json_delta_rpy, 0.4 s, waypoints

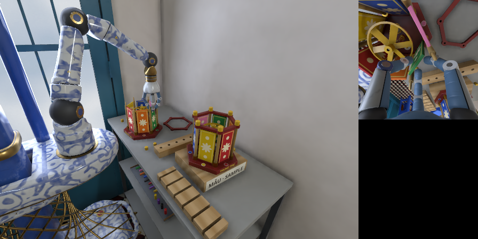R 455 59 162, 0 0 -100, 60 -80 0, 27, tips 0 -21 147, 19 11 146, -18 11 146. Base. Camera 55 -745 542, 52 72 -46, 81 -58 2

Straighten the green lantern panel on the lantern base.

{"arm": {"position": {"x": 0.3, "y": 0.0, "z": -3.6}, "rotation": {"roll": 0.0, "pitch": -0.1, "yaw": 0.0}, "grip": 0.08, "thumb": {"thumb_x": 0.0, "thumb_y": 8.7, "thumb_z": 0.0}, "index": {"index_x": -6.6, "index_y": -4.4, "index_z": 0.1}, "middle": {"middle_x": 6.6, "middle_y": -4.4, "middle_z": 0.1}}, "base": {"forward": 0.0, "left": 0.1, "turn_left": 0.0}}
